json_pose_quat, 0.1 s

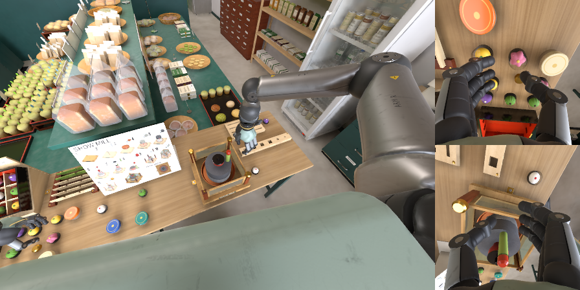R 486 -211 208, -2 -4 -100, -86 -51 3, 37, tips 0 -28 145, 23 26 146, 0 27 147, -23 26 147. L 301 737 91, 2 2 -100, -98 -19 -2, 40, tips 0 30 145, 23 -29 147, 0 -28 147, -23 -28 146. Base. Camera 124 -11 809, 54 -11 -83, -19 -98 0
{"right": {"position": [0.486, -0.211, 0.208], "rotation": [0.020, 0.869, -0.494, 0.000], "gripper": 0.037, "thumb": [0.000, -0.028, 0.145], "index": [0.023, 0.026, 0.146], "middle": [0.000, 0.027, 0.147], "ring": [-0.023, 0.026, 0.147]}, "left": {"position": [0.301, 0.737, 0.091], "rotation": [0.016, -0.772, 0.635, 0.000], "gripper": 0.040, "thumb": [0.000, 0.030, 0.145], "index": [0.023, -0.029, 0.147], "middle": [0.000, -0.028, 0.147], "ring": [-0.023, -0.028, 0.146]}, "base": [0.000, 0.000, 0.000]}

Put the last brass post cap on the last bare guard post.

{"right": {"gripper": 0.036, "middle": [0.000, 0.026, 0.147]}, "left": {"position": [0.276, 0.767, 0.076], "rotation": [0.019, -0.849, 0.529, -0.005], "index": [0.023, -0.029, 0.146]}}
